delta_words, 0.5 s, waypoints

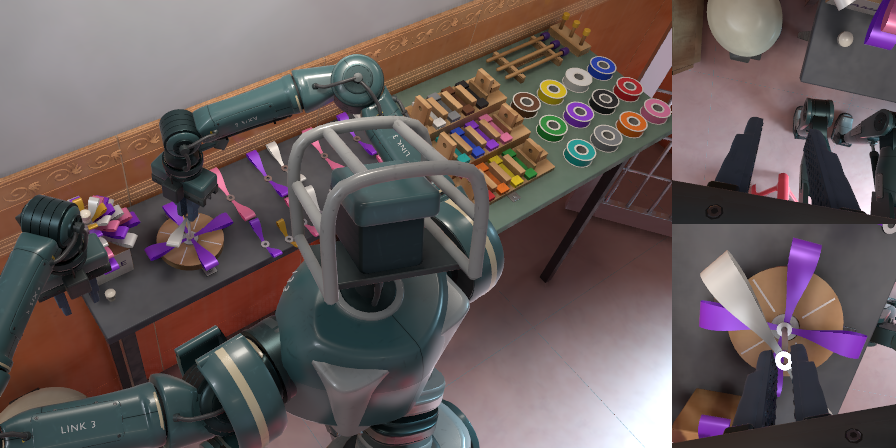R -165 1062 819, 0 100 0, 88 0 -48, 13. L -299 994 576, 0 100 1, 82 0 57, 35. Base. Camera 1943, 9 79 60, 99 -11 0

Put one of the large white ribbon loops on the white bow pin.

R down 12 close 1 L right 0 B500500500
